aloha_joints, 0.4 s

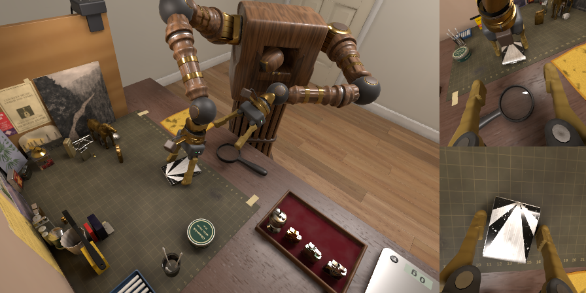R joints 123 28 25 85 -75 -52 -80, 568 -361 17, 19 -31 -93, -85 -53 0, 87. L joints 83 6 86 97 31 40 60, 475 -214 86, 47 -75 -46, -85 -53 0, 100. Torso joints 245. Camera 1036 -308 593, -70 9 -71, 4 99 9
[1.449, 0.099, 1.506, 1.697, 0.544, 0.706, 1.048, 1.00, 2.146, 0.497, 0.440, 1.490, -1.317, -0.916, -1.396, 0.87, 0.245]

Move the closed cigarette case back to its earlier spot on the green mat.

[1.445, 0.099, 1.506, 1.695, 0.539, 0.704, 1.049, 1.00, 2.138, 0.494, 0.439, 1.487, -1.318, -0.910, -1.394, 0.73, 0.245]
